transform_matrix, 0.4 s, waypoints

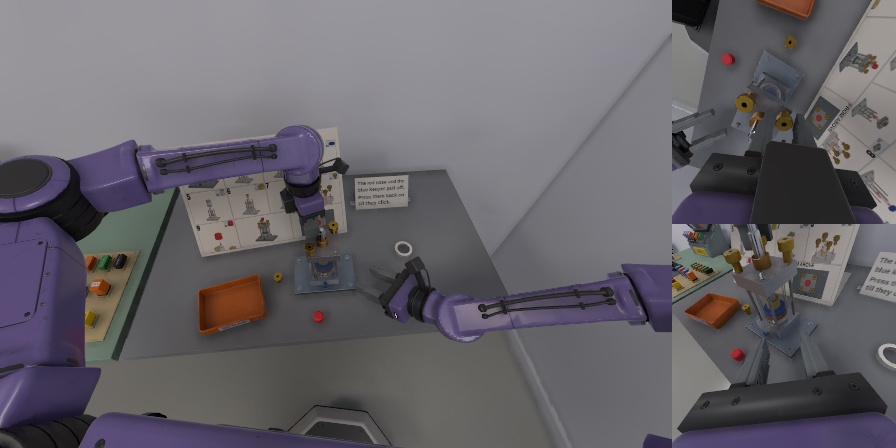R 431 -35 98, 51 74 -45, 83 -56 1, 44. L 510 110 179, 0 0 -100, 87 49 0, 30. Base. Head 6 51. Camera 125 8 681, 62 6 -78, 10 -99 0
right matrix: 0.248 0.826 0.507 0.431 0.377 -0.564 0.735 -0.035 0.893 0.009 -0.451 0.098; gripper: 0.044
left matrix: -0.493 0.870 -0.004 0.510 0.870 0.493 -0.001 0.110 0.001 -0.004 -1.000 0.179; gripper: 0.030
base: 0.000 0.000 0.000
head: 0.102 0.899

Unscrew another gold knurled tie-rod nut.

right matrix: 0.248 0.826 0.507 0.431 0.376 -0.564 0.735 -0.035 0.893 0.009 -0.450 0.097
left matrix: -0.127 0.992 -0.003 0.511 0.992 0.127 0.000 0.109 0.001 -0.003 -1.000 0.179; gripper: 0.000
